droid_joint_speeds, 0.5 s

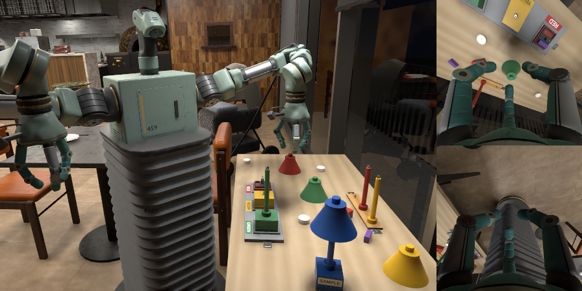R joints 126 74 -102 120 -118 131 -7, 354 -380 288, 0 0 -100, -99 -13 0, 33, tips 0 -25 147, 21 13 147, -21 12 147. L joints 131 63 -125 122 -104 99 -138, 389 326 219, 0 -1 -100, -94 -33 0, 51, tips 0 34 146, 29 -17 147, -29 -17 147. Torso joints 332. Base. Camera 1052 -424 559, -78 53 -32, 57 82 -3

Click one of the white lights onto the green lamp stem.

[0.00, 0.00, 0.00, 0.00, 0.00, 0.00, 0.00, 0.77, 0.000, 0.000, 0.000, 0.000, 0.000, 0.000, 0.000, 0.000, 0.000, -0.04, 0.70, 0.08, -0.09, -0.59, 0.51, -0.09, 0.64, 0.000, 0.000, 0.000, 0.000, 0.000, 0.000, 0.000, 0.000, 0.000, 0.001, 0.000, 0.000, 0.000]
